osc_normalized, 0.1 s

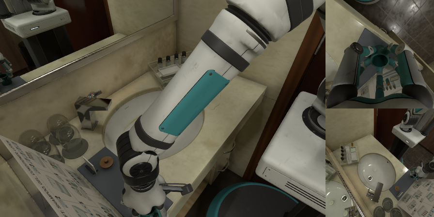R 342 432 847, 0 0 -100, 31 95 0, 40, tips 0 -28 146, 27 -9 147, 16 23 147, -17 23 146, -27 -9 147. Base. Camera 149 565 1416, 50 -54 -68, -76 -65 -4

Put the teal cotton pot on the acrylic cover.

[0.003, -0.003, 0.079, -0.001, 0.001, -0.014, 0.68, 0.000, 0.000, 0.000, 0.000, 0.000, 0.000, 0.000, 0.000, 0.000, 0.000, 0.000, 0.000, 0.000, 0.000, 0.000, 0.000, 0.000, 0.000]
